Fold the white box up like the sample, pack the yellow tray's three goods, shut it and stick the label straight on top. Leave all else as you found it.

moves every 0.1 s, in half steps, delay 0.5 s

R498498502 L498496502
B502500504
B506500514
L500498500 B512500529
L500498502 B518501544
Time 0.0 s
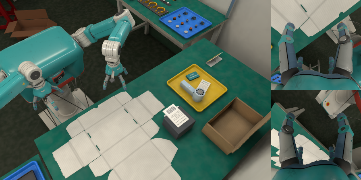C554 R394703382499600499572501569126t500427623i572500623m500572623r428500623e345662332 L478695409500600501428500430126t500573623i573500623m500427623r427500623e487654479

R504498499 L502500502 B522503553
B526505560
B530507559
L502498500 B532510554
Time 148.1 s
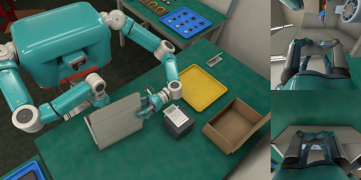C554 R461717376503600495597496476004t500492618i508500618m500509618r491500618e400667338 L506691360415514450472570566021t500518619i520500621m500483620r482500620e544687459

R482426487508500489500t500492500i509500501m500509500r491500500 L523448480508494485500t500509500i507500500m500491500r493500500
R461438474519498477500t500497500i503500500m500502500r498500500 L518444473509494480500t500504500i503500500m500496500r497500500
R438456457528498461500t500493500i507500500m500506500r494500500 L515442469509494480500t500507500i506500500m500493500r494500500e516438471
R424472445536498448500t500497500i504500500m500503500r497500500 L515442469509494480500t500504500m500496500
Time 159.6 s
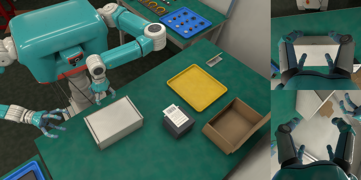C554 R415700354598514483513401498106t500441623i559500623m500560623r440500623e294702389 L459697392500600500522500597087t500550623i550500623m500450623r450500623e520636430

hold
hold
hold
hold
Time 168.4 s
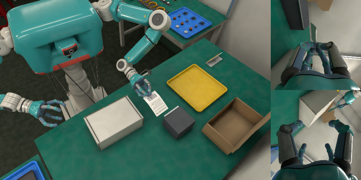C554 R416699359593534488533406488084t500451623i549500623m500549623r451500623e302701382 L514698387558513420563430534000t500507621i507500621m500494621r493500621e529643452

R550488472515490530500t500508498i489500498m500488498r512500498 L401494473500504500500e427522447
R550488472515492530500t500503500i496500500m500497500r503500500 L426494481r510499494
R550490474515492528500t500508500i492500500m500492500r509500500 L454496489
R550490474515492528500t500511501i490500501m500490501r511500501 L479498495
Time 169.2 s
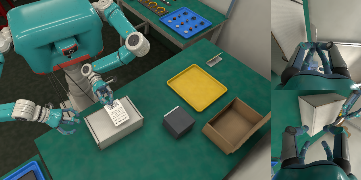C554 R437697346569571511571434475053t500467623i532500623m500533623r467500623e337682356 L471696374554514417564430530000t500507621i507500621m500494621r493500621e503652427

R520494489506498513500t500505498i493500497m500494497r506500497
R509496494t500511495i484500492m500484492r516500492
Rt500501500i498500500m500499500r501500500
Rt500505498i492500496m500493497r507500497
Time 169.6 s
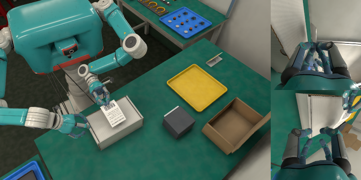C554 R448695341552582524585454473029t500479623i521500623m500521623r480500623e358671354 L469696373554514417564430530000t500507621i507500621m500494621r493500621e502653427

R498498502t500494504i510500505m500508505r491500505
Lr510499494
R500498502i509500504 L500500500500502502500r510499494
R511500508 L504514499509504505500r510499494
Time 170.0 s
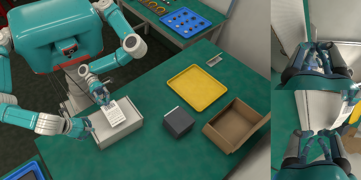C554 R451695339545585529589462473008t500488619i509500618m500510618r491500618e365667355 L469696373554514417564430530000t500507621i507500621m500494621r493500621e502653427

R529502520t500499500 L506526497518504509500r510499494
R554508534 L504524497525504516500r510499494
R574514545 L502516500529502520500r510498494
R584516553 L500512502532500521500r510498494
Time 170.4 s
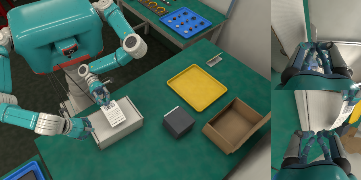C554 R451695339545585528589462473019t500483623i516500622m500516622r485500622e365667355 L469696373554514417564430530000t500507621i507500621m500494621r493500621e502653427

R580518554 L500512502532500521500r510498494
R566524546 L498510500531500519500r510498494
R551526538500500500500 L500508500529500518500r510498494e514484510
R536528533 L500506500522500513500r510498494
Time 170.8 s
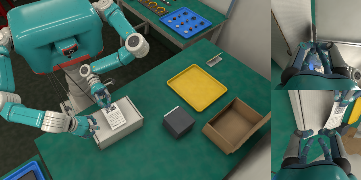C554 R460697343545585529589462473022t500482623i518500623m500517623r483500623e374667358 L470701373549530418571433518000t500507621i507500621m500494621r493500621e507652430

R525526526 L498502502514500510500r510498494
R513522516 L498500502507500505500r510498494
R503512506 Lr510498494
R498504502 Lr510498494
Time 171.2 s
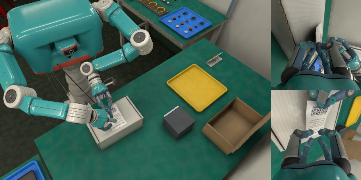C554 R476702354545585529589462473022t500482623i518500623m500517623r483500623e387667365 L470705373543555428581442504000t500507621i507500621m500494621r493500621e511650432

Lt500494497i489500494m500511493r511498493
Rt500498501 Lt500493496i487500492m500513492r513498492
R498502500 Lt500492495i486500491m500515490r515498490
Lt500491495i485500490m500516490r516498490
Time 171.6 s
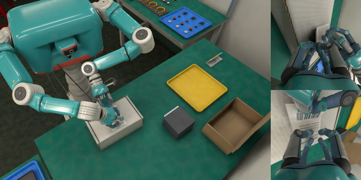C554 R481707358545585529589462473021t500483623i518500623m500517623r483500623e389668368 L470706373539564434584446499000t500507621i507500621m500494621r493500621e512649433

R498508500t500497501 Lr516498490
R498512500 Lr516498490
R498512500t500496502 Lm500516489r515498489
R498514500r498500501 Lr515498489
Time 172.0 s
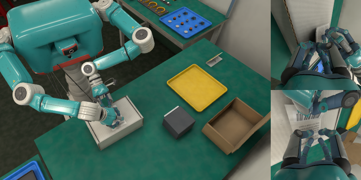C554 R481708358545585529589462473020t500484622i518500623m500517623r483500623e389668368 L470706373540564434584446499000t500507621i507500621m500494621r493500621e512649433

R498516500t500495503 Lr515498489
Rt500494503r497500501 Lr515498489
Rt500493504r496500502 Lr515498489
Rt500492504 Lm500515490r515498490
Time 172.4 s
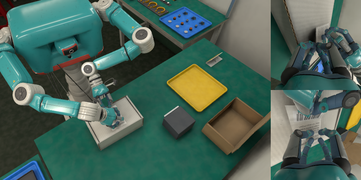C554 R481708358545585529588462473020t500484622i518500623m500517623r484500622e389669368 L470706373540564434584446499000t500507621i507500621m500494621r493500621e512649433

Rt500491504r495500502 Lr515498490
Rt500490504r494500503 Lr515498490
Rt500490505 L500498500r515498490
Rt500489505 Lr515497490
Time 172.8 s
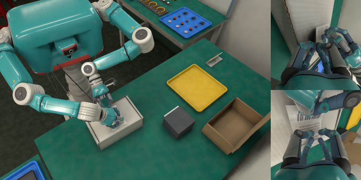C554 R480708358545584529588462473019t500485621i518500623m500517623r484500622e389669368 L470706373540564434584446499000t500507621i507500621m500494621r493500621e512649433

Rt500488505r493500503 Li485499490r515497490
Rr492500503 Lr515497490
Rt500487505 Lt500493495i487499492m500514491r514497491
R500518500t500486505r491500503 L500496502t500496498i492499496m500509495r509497495
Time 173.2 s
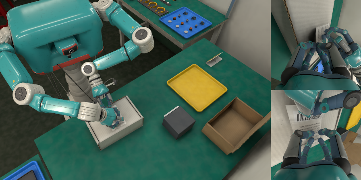C554 R480708358545584529588462473019t500485622i518500623m500517623r484500622e389669368 L470706373540564434584446499000t500507621i507500621m500494621r493500621e512649433

Rt500485505 L498494502t500497498i493499496m500508496r507497496
Rt500485505 Lt500498499i497500498m500503498r503499498
Rt500484505r490500503 L500492500t500500499i500500499m500500499r500500499
L500490500t500501500i501500500m500498500r499500500
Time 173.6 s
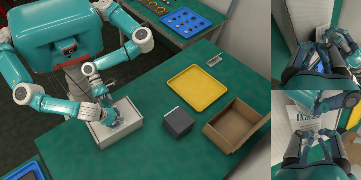C554 R480708358545585529588462473019t500485622i518500623m500517623r484500622e389669368 L470707373540564434584446499000t500507621i507500621m500494621r493500621e512650433

Rt500484505r490500503 Lt500499500i499500500m500500499r501500500
Rt500484505r490500504 L495490507500512500500t500501500i500500499m500499500r499500500
Rt500483505 L491488518500528500500i501500499m500499499
Rr490500504 L486486527500540500500t500503500i503500499m500497499r497500500
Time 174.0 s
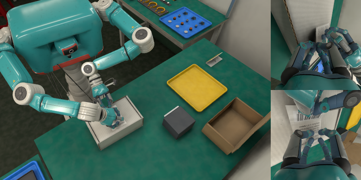C554 R481708358545584529588462473019t500485622i518500623m500517623r484500622e390669368 L470706373540564434584446499002t500508622i508500622m500493622r492500621e512649433

L489484534500544500500t500501500i500500498m500500498r499500500
R496520501t500484505 L516482546502550500500t500505501i501500497m500495500r495500501
Rt500486505r490500503 L546478557502558500500t500504501i498500496m500496501r496500501
R497520494 L573478561502562500500t500507501i504500500m500493501r493500501
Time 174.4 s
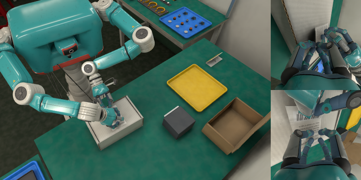C554 R481708358545584529588462473020t500484622i518500623m500517623r483500623e390669368 L470705373536564432584446494006t500509622i510500623m500490623r491500621e515648436

Rt500487505r491500503 L581482560502564500500t500503500i503500501m500496501r496500501
L573482553502558500500t500505501i505500502m500495501r495500501
Rt500488504 L560484545500548500500i503500501r496500501
Rt500489504 L550486536500542500500
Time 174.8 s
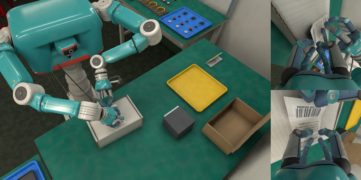C554 R481707359545584529588462473023t500481623i518500623m500517623r482500624e390669368 L470703381510564424577446465012t500513622i514500622m500488621r488500622e529641452

Rr492500502 L545488529500536502500t500501500
Rt500490504 L536488523500528502500r499500500
Rr493500502 L527492514500518500500
L513496506
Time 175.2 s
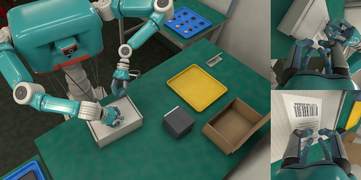C554 R481707359545584529588462473023t500481623i518500623m500517623r481500624e390668369 L485699393478564427555446436023t500518623i518500623m500482623r483500623e539629482

Rt500491503 L504500501502502500500
Rr494500502
hold
R496518499t500492503
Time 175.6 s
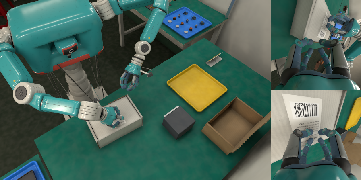C554 R481707359545584529588462473023t500481623i518500623m500517623r481500624e390668369 L493696400460563434539446425026t500520623i519500623m500481623r480500623e534615486

R492514501
R489512510r495500502
R483510521t500492503
R478508530
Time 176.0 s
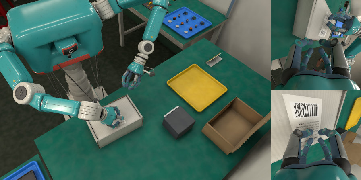C554 R481707359545584529588462473022t500481623i518500623m500517623r481500624e390669369 L494696400459564435537446424026t500520623i519500623m500481623r480500623e534614485

R479508532
R479508534r496500501
R479508534t500493502r497500501
R479504532t500495501
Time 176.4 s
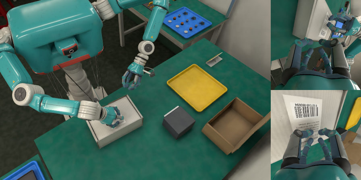C554 R480707360545584528588462473022t500482623i518500623m500517623r481500624e387671367 L494696400459564435537446424026t500520623i519500623m500481623r480500623e534614485

R480506529t500496501r499500500
R484506525t500497501
R487506520r500500501
R490504514t500497501r500500501
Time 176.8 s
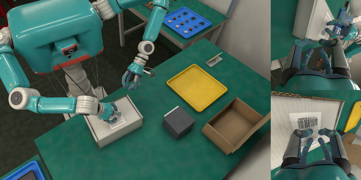C554 R476708366545585528588462473024t500480624i518500623m500517623r479500624e382675365 L494696400459564435537446424026t500520623i519500623m500481623r480500623e534614485

Rt500498501r501500500
hold
hold
R498486500t500498501
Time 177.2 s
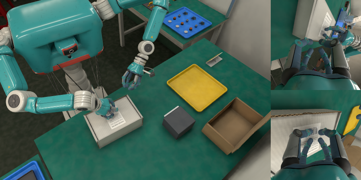C554 R473708371545585528588462473024t500480624i518500623m500517623r480500624e379678365 L494696400459564435537446424026t500520623i519500623m500481623r480500623e534614485

R496472501
R483454495t500501499r501500499
R461446484t500502499
R428446469500502500500t500502499r501500500
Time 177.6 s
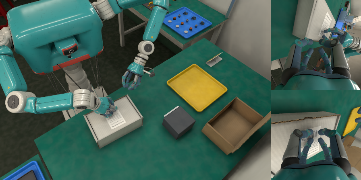C554 R472708373545585528589462473023t500481624i518500623m500517623r481500624e378678364 L494696400459564435537446424026t500520623i519500623m500481623r480500623e534614485

R400454459
R389460455502504502500
R394462456t500501500
R420470466
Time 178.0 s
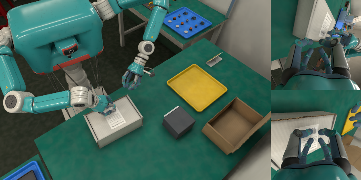C554 R468700371545585528589462473024t500480624i518500623m500517623r482500623e376675362 L494696400459564435537446424026t500520623i519500623m500481623r480500623e534614485

R448480480500500500500
R476490492
R492496499
hold
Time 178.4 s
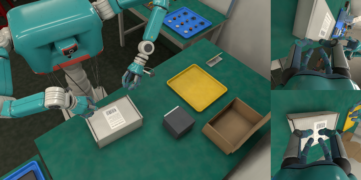C554 R446691361545585528588463470022t500481623i518500623m500517623r482500623e357674355 L494696400459564435537446424026t500520623i519500623m500481623r480500623e534614485

hold
R496496503t500497500i503500500m500504500r497500500 L501494504t500503500i504500500m500496500r497500500
R492494501t500496500i504500500r496500500 L505492507t500504500r496500500
R484490503t500493500i507500500m500507500r493500500 L510486511t500507500i507500500m500493500r493500500
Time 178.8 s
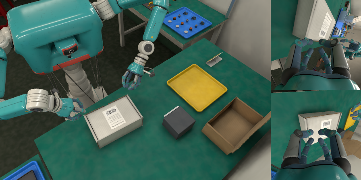C554 R439689359545585528588463470022t500482623i518500623m500517623r482500623e351674354 L494696400459564435537446424026t500520623i519500623m500481623r480500623e534614485

R479488505t500497500i504500501m500504501r496500500 L514480514t500503500i504500500m500496500r496500500
R475486506t500492500i508500501m500508501r492500500 L517476518t500508500i508500500m500492500r492500500
R472484504t500497500i504500500m500504500r496500500 L519474517t500503500i504500500m500496500r496500500e495486529
R472484504t500491500i509500500m500510500r490500500 L521474517t500509500i509500500m500491500r491500500e502502540
R472484504t500498500i503500500m500503500r497500500 L521476519t500503500i504500500m500496500r496500500e505508544
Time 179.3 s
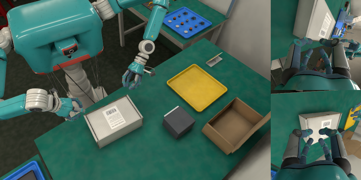C554 R438688359545585528588463470030t500478623i522500623m500521623r479500623e350674354 L495695401459564435537447424034t500524623i523500623m500477623r476500623e533612486

R471484507t500491500i510500500m500510500r490500500 L519476519t500510500i510500500m500490500r490500500e505508544
R470484505t500497500i503500500m500503500r497500500 L519476517t500503500i504500500m500496500r497500500e505510542
R474486504t500491500i509500500m500509500r491500500 L519478517t500508500i509500500m500491500r491500500e502510538
R476488504 L517480518e499508535
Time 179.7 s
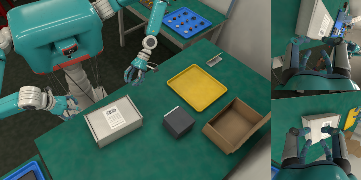C554 R432686359545585527588463470044t500471624i528500623m500528623r472500623e345673353 L499691404459564435537446424048t500531623i530500623m500470623r470500623e532609493

R481490505 L512484512e500506526
R488492504 L507488507e501504516
R494494501
R498496500 L500496502
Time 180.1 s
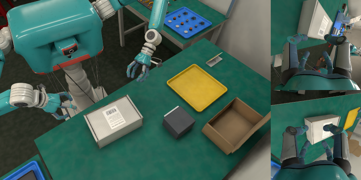C554 R426683360545585528588463470058t500464624i535500624m500535624r465500624e340672353 L504686408459564435537446424063t500538623i538500623m500462623r462500623e532610502

hold
hold
hold
hold
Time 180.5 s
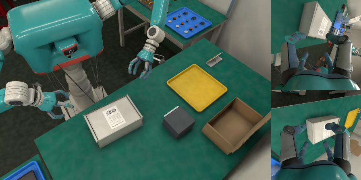C554 R424682361545585528588463470068t500459624i540500624m500540623r460500624e338672353 L505684410459564435537447424072t500542623i543500623m500457623r457500623e532611506

hold
hold
hold
hold
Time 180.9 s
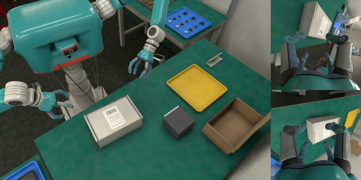C554 R424682361545585528588463470068t500459624i540500624m500540623r460500624e338672353 L506684410459564435537447424072t500542623i543500623m500457623r457500623e532611506

hold
hold
hold
hold
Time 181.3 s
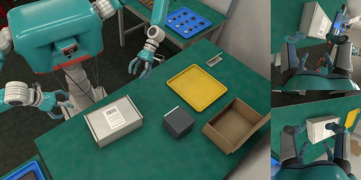C554 R424682361545585528588463470068t500459624i540500624m500540623r460500624e338672353 L505684410459564435537447424072t500542623i543500623m500457623r457500623e532611506

done
